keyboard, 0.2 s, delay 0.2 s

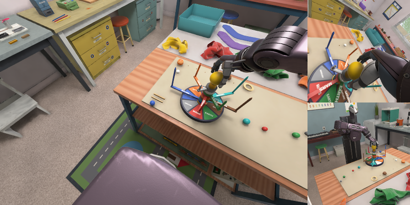R 240 317 311, 0 100 -1, 1 1 100, 63, tips 13 2 105, 20 77 105, 5 77 106, -8 33 54, -18 33 49. Base. Camera 515, 0 85 53, 100 0 0

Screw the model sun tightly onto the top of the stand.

> s1 q20
